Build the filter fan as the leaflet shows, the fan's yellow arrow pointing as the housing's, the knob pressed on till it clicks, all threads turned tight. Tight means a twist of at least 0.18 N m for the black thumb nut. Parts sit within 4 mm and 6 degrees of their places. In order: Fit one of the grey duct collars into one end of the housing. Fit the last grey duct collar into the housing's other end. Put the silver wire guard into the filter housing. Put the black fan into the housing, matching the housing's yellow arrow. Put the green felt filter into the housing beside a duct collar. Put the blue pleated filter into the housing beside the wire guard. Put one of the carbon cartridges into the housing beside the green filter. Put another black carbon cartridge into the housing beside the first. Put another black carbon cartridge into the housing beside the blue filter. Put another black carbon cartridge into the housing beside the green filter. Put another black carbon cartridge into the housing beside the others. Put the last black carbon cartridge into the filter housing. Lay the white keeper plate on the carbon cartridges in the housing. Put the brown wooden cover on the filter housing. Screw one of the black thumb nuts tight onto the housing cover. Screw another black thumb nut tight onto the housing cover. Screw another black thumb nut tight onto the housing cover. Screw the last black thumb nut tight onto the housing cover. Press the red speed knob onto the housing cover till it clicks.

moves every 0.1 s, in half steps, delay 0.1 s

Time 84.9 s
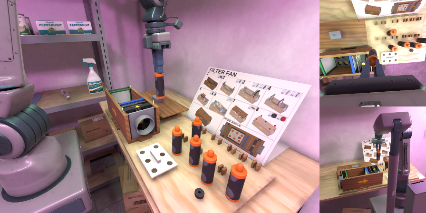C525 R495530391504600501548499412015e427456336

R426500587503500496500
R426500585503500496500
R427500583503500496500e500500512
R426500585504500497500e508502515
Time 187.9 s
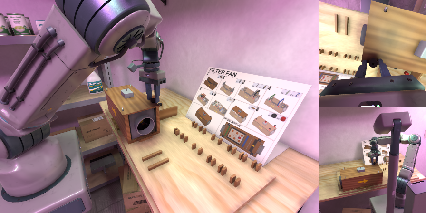C525 R490563397500600499428501570035e480491311

hold
R500500500
hold
R500500500500526500500
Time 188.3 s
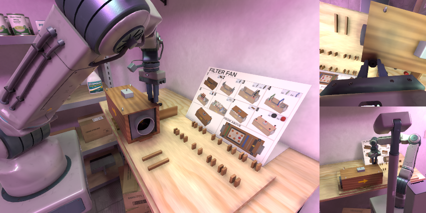C525 R490563397500600499428500570025e480491311

R500500500500570500500
R500500500500602500500e466456516
R500500500500612500500
R500500500500612500500
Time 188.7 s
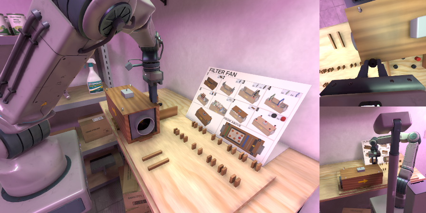C525 R490563397500600499474501596025e476486313

R500502498500614500500
R500502498500614500500e454458526
R500502498498614500500
R500502498498614500500
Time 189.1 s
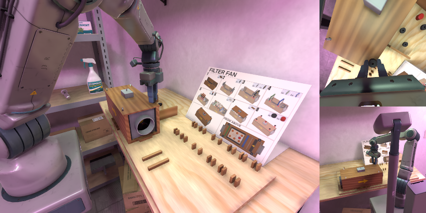C525 R490563397500600500553500585025e466475318

R500502498500614500500
R500502498500612500500e460470531
R500502498498612500500
R500502498498614500500
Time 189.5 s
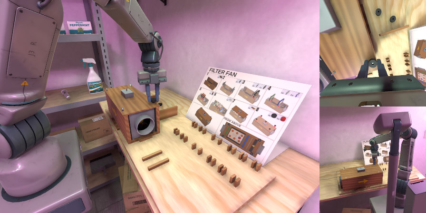C525 R490563397500600500598500518025e456468325

R500502498498614500500e466482530
R500502498498614500500
R500502498500614500500
R500502498500612500500
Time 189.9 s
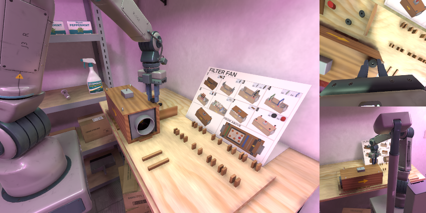C525 R490563397500600499579500439025e449464331

R500504498500612500500e481492520
R500504498500614500500
R500504498500614500500
R500504498498614500500
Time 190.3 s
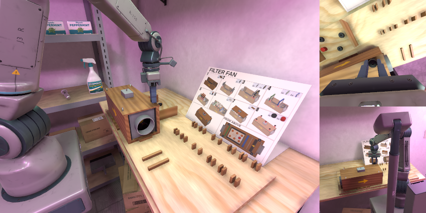C525 R490563397500600500509500400025e444462336

R500504498500614500500
R500504498500612500500e490498513
R500504498500612500500
R500504500500614500500
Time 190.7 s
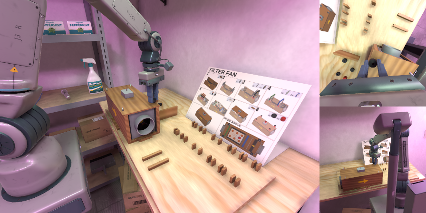C525 R490563397500600500433500426025e440461340

R500504500498614500500
R500504500498614500500
R500504500500612500500
R500504500500588500500e497500506
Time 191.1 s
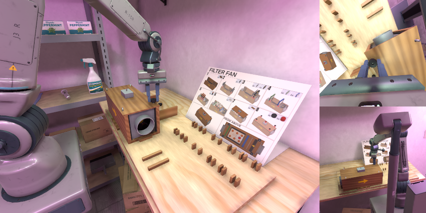C525 R490563397500600499400500500025e437460343

R500504500498544500500
hold
hold
hold
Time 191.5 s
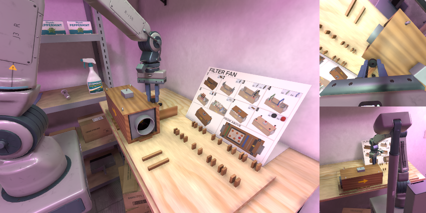C525 R490563397500600499405500530025e437460343

R500504500500500500511
hold
R500502500
hold
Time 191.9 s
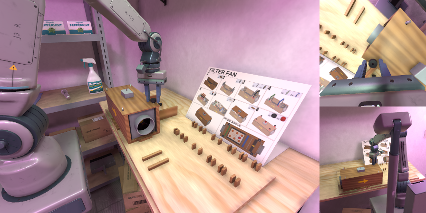C525 R490563397500600499405500531036e437460343

R500500500500474500500
R500500500500430500500
R500500500500398500500
R500500500500388500500
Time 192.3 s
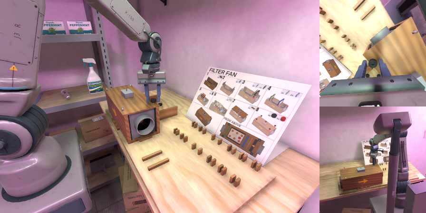C525 R490563397500600499400500498036e437460343

R500500500500386500500e514502484
R500500498500386500500
R500500498500386502500
R498500500500386502500
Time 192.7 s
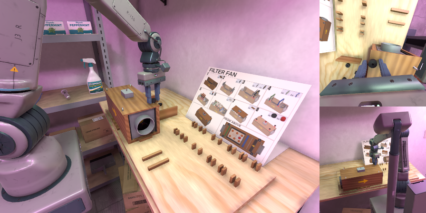C525 R490563397500600499434500425036e440460340

R500500502500386500500
R500500500500386500500e518506482
R500500500500386500500
R500500500500388500500
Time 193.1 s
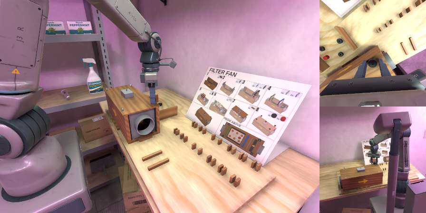C525 R490563397500600499511499401036e443461337

R500500500500388500500e523510479
R500498500500386502500
R500500500500386502500
R500500500500386500500e530514474
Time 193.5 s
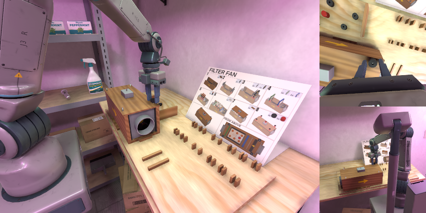C525 R490563397500600499581500441036e448463332

R498500500500386500500
R500500500500388500500
R500500500500388500500e540526469
R500500500500386500500
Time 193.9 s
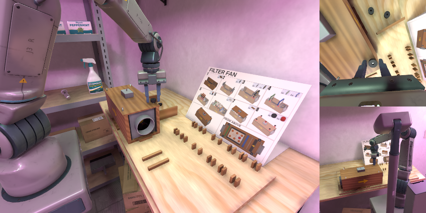C525 R490563397500600499598500520036e454466327

R500500500500386500500
R500500500500388500500
R500500500500388500500e551542468
R500500500500386500500
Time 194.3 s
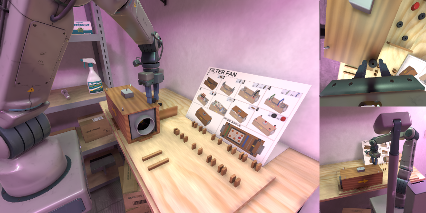C525 R490563397500600499552500586036e463473320

R502500498500386500500
R500500500500388500500
R498500502500388500500e547554480
R500500500500386500500
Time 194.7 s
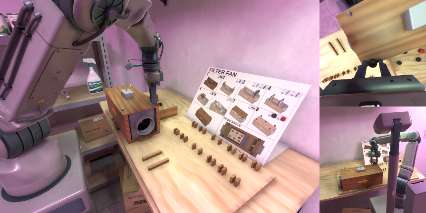C525 R490563397500600499472501596036e473483314

R500500498500412500500
R500500500500456500500
hold
hold
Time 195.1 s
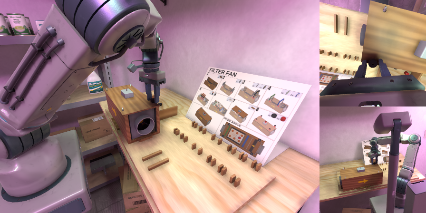C525 R490563397500600500428500570036e480491311

hold
R500500498500500500465
hold
R500500500
hold
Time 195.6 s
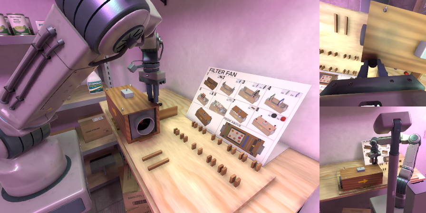C525 R490563397500600500428500570025e480491311

R500500500500526500500
R500500500500570500500
R500500500498602500500e466456516
R500500500500612500500
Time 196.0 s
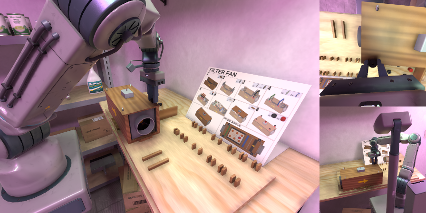C525 R490563397500600500446500584025e477488312

R500500500500612500500
R500502500498614500500
R500502500500614500500
R500502500500614500500e454460528
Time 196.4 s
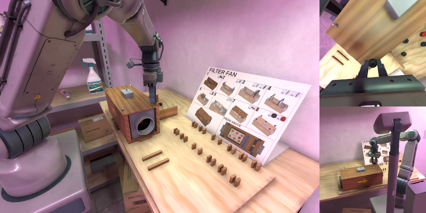C525 R490563397500600499525501597025e468478317

R500502500498612500500
R500502498498612500500
R500502498500614500500e457470533
R500502498500614500500
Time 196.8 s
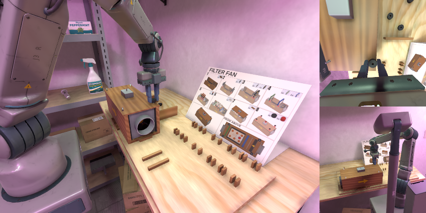C525 R490563397500600499588500547025e458469323

R498502498498614500500
R498502498498614500500e468482530
R498502498498612500500
R498502498500612500500
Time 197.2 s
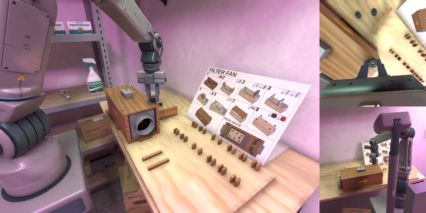C525 R490563397500600500594500466025e450464330

R498502498500614500500
R498504498498614500500
R498504500498612500500e485494518
R498504500500612500500
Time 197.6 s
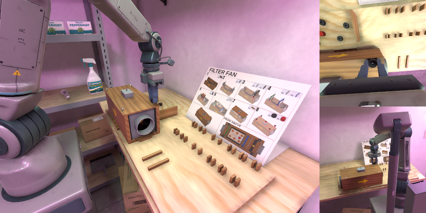C525 R490563397500600500539500408025e444462336

R498504500500614500500
R498504500500614500500
R498504500500612500500
R498504500500612500500
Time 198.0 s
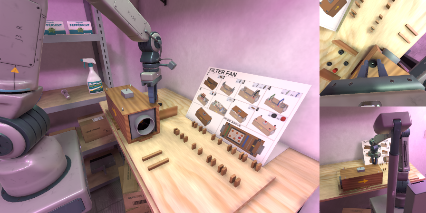C525 R490563397500600499458500409025e441461339

R498504500500614500500e493498509
R498504500500614500500
R498504500500612500500
R498504500500612500500
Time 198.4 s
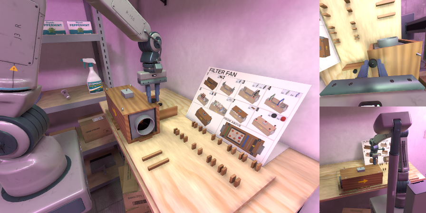C525 R490563397500600499405500470025e439460342

R500504500500588500500
R500504500498544500500
hold
hold
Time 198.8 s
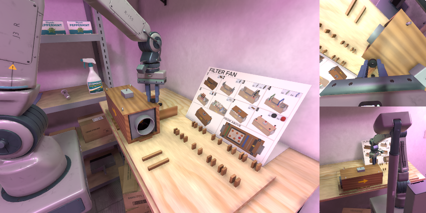C525 R490563397500600500404500529025e437460344

hold
R500504500500498500510
hold
hold
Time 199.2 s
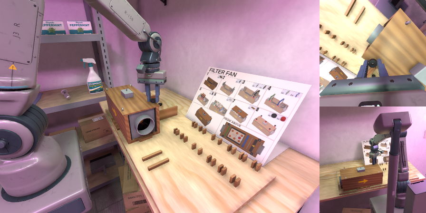C525 R490563397500600500405500530035e437460344

hold
R498500500498476500500
R500500500500432500500
R500500500500398500500
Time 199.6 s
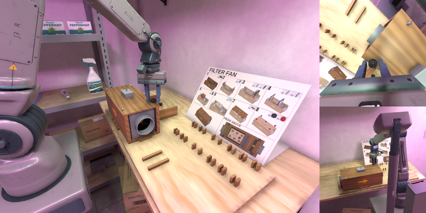C525 R490563397500600499403500524035e437460344

R500500500500386500500e512504483
R500500500500386500500
R502498498500388500500
R500498500500386502500
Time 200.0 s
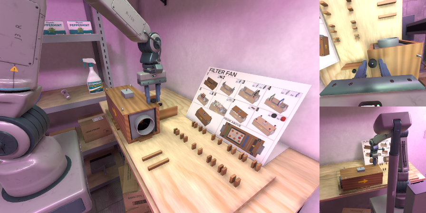C525 R490563397500600499414500449035e439460341

R500500500500386502500
R500502500500386500500e518504482
R500500500500386500500
R500498500500388500500
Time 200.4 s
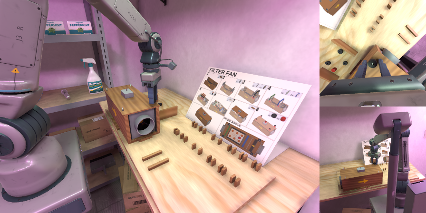C525 R490563397500600499480499402035e442461338

R500500500500388502500
R500500500500386500500e525510477
R500500500500386500500
R500500498500386500500
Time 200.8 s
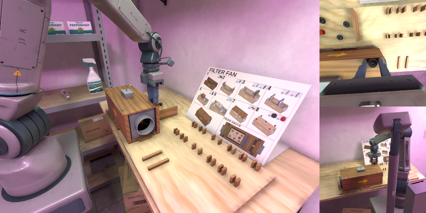C525 R490563397500600499559499419035e446462334

R498500500500386502500
R500500500500388502500e536520470
R500500500500388500500
R500500500500386500500
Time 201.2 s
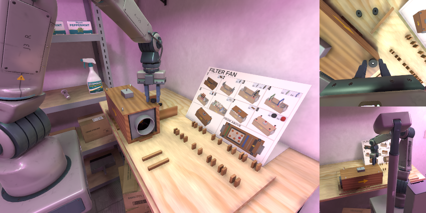C525 R490563397500600499599500489035e452465329

R498500500500386500500e543528467
R502500500500388500500
R502500498500388500500
R500500500500386500500e549542468
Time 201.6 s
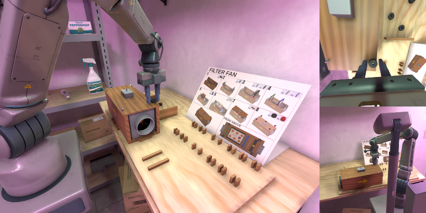C525 R490563397500600499575501566035e461471322

R498500502500386500500
R500500500500388500500
R500500500500388500500
R500500500500386500500e547554478
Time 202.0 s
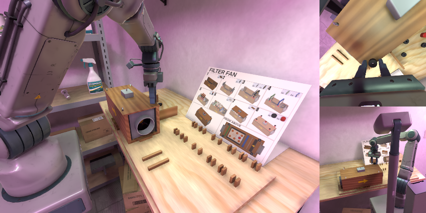C525 R490563397500600499502501600035e470480315

R500500500500386500500
R500500498500412500500
R500500500500456500500
hold
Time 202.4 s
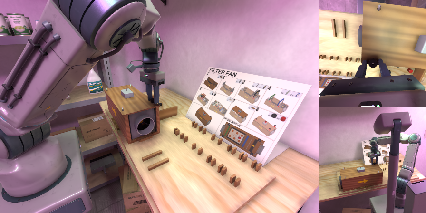C525 R490563397500600499432501574035e479490311

hold
hold
R498500500500500500465
hold
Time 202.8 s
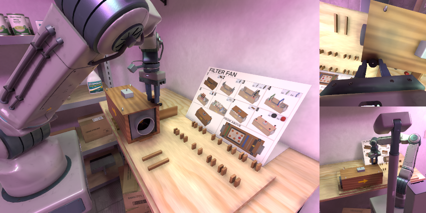C525 R490563397500600499428501570035e479491311

R500500500
hold
R500500500500526500500
R500500500500570500500
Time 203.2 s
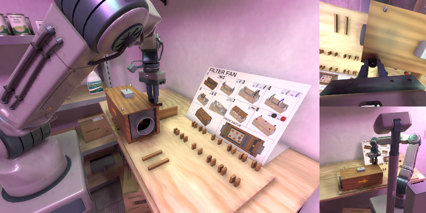C525 R490563397500600499429501571024e479491311

R500500500500602500500e466458516
R500500500500612500500
R500500500500612500500
R500502500500612500500
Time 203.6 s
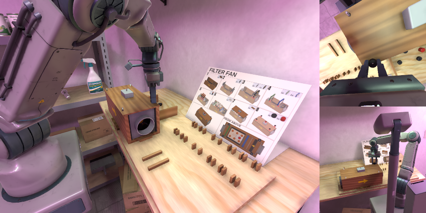C525 R490563397500600499494501600024e473483314

R500502498500614500500
R500502498500614500500e456460529
R500502498500614500500
R500502498498614500500
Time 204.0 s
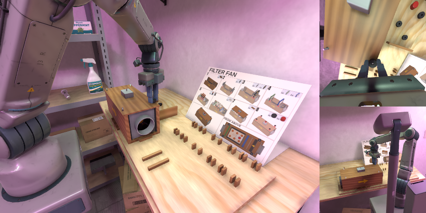C525 R490563397500600500570500572024e463473320

R500502498498614500500
R500502498498612500500e464476532
R500502498498612500500
R500502498500614500500
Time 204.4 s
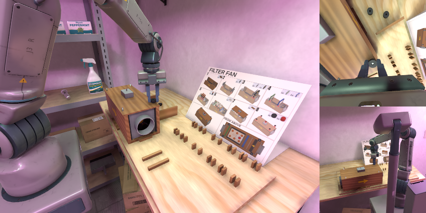C525 R490563397500600499600500497024e454466327

R498502498500614500500
R498502498498612500500e475488523
R498502498498612500500
R498502498500614500500
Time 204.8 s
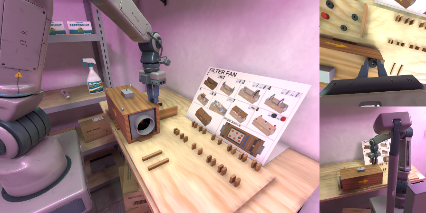C525 R490563397500600499566500424024e447463333

R498504498500614500500
R498504498500612500500
R498504498500612500500e488496515
R498504498500614500500
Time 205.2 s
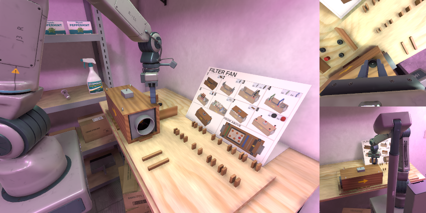C525 R490563397500600500488500401024e442461338

R498504498500614500500
R498504500500614500500
R498504500500614500500
R498504500500612500500
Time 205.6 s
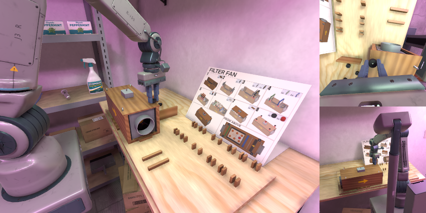C525 R490563397500600499419500442024e439460341

R500504500500612500500
R500504500500612500500e495500507
R500504500500588500500
R500504500500544500500
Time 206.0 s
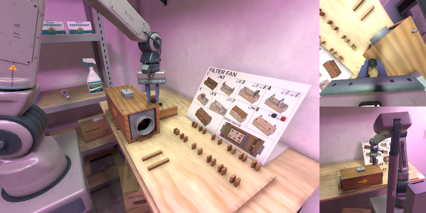C525 R490563397500600499402500519024e437460343

R500504500500512500500
hold
hold
R500504500500498500512
hold
